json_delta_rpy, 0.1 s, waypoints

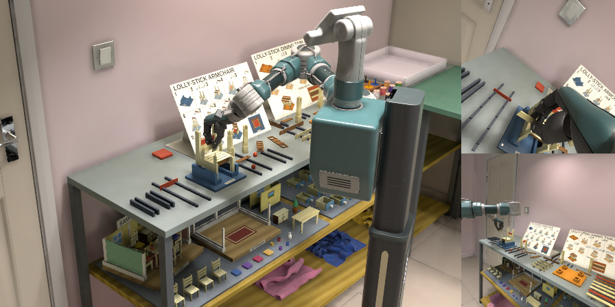R 493 -144 162, 13 -5 -99, 93 -35 14, 0, tips 15 41 124, 23 53 125, 6 54 125, -10 43 56, -22 41 51. Base. Camera -282 1581 1037, 35 -83 -43, -92 -39 1

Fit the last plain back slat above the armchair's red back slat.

{"arm": {"position": {"x": 10.1, "y": -51.0, "z": 29.0}, "rotation": {"roll": 0.6, "pitch": 2.7, "yaw": -0.1}, "thumb": {"thumb_x": 2.1, "thumb_y": 14.3, "thumb_z": -5.9}, "index": {"index_x": -1.4, "index_y": -7.2, "index_z": -3.2}, "middle": {"middle_x": -0.4, "middle_y": -4.9, "middle_z": -2.4}, "ring": {"ring_x": -0.2, "ring_y": 0.3, "ring_z": -0.3}, "little": {"little_x": 0.7, "little_y": -0.9, "little_z": 0.7}}, "base": {"forward": -0.2, "left": -1.0, "turn_left": 0.0}}
